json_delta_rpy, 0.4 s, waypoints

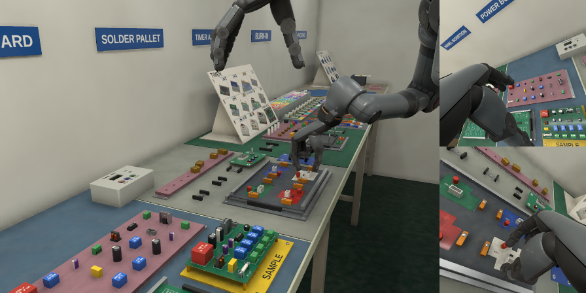R 363 -241 52, -9 7 -99, 81 -58 -12, 16, tips 16 24 124, 25 68 125, 6 44 75, -13 40 66. L 533 143 363, 0 0 -100, -100 0 0, 96, tips 17 13 122, 29 -106 123, 6 -107 125, -18 -107 121. Base. Camera 577 710 401, 3 -95 -30, -100 -3 -1

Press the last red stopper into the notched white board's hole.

{"right": {"position": {"x": 3.0, "y": -1.6, "z": -10.9}, "rotation": {"roll": -0.1, "pitch": 0.0, "yaw": 0.0}, "grip": 0.17, "thumb": {"thumb_x": 0.1, "thumb_y": -0.1, "thumb_z": 0.0}, "index": {"index_x": 0.1, "index_y": 0.0, "index_z": 0.0}, "middle": {"middle_x": 0.0, "middle_y": -0.1, "middle_z": -0.7}, "ring": {"ring_x": -0.2, "ring_y": 0.1, "ring_z": -0.3}}, "left": {"position": {"x": 0.2, "y": -0.1, "z": -0.1}}}
